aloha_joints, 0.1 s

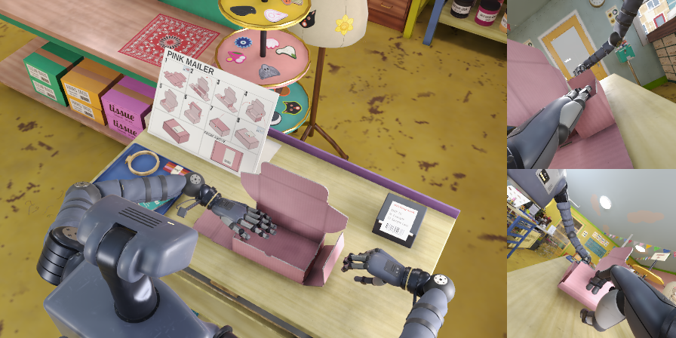R joints 48 42 -46 53 136 -92 -99, 537 -240 933, -6 66 -75, -8 75 66, 34, tips 15 22 124, 24 71 126, 7 71 125, -10 41 66, -21 39 59. L joints 46 43 -67 81 134 -50 -80, 495 80 862, -9 -53 -84, -17 84 -52, 29, tips 55 -104 74, 27 -143 97, 4 -153 102, -18 -145 98, -39 -122 85. Torso joints 722. Base. Camera -199 -405 2190, 54 35 -76, 56 -83 1
[0.801, 0.743, -1.176, 1.415, 2.339, -0.879, -1.398, 0.31, 0.055, -0.104, 0.074, 0.027, -0.143, 0.097, 0.004, -0.153, 0.102, -0.018, -0.145, 0.098, -0.039, -0.122, 0.085, 0.837, 0.732, -0.796, 0.931, 2.377, -1.611, -1.724, 0.35, 0.015, 0.022, 0.124, 0.024, 0.071, 0.126, 0.007, 0.071, 0.125, -0.010, 0.041, 0.066, -0.021, 0.039, 0.059, 0.722, 0.000, 0.000, 0.000]

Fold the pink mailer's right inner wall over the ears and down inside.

[0.795, 0.720, -1.187, 1.358, 2.349, -0.906, -1.389, 0.32, 0.057, -0.103, 0.076, 0.027, -0.143, 0.097, 0.004, -0.154, 0.102, -0.018, -0.144, 0.098, -0.042, -0.119, 0.089, 0.849, 0.718, -0.800, 0.906, 2.371, -1.618, -1.727, 0.35, 0.014, 0.022, 0.125, 0.024, 0.071, 0.125, 0.007, 0.071, 0.125, -0.010, 0.041, 0.065, -0.022, 0.039, 0.060, 0.721, 0.000, 0.000, 0.000]
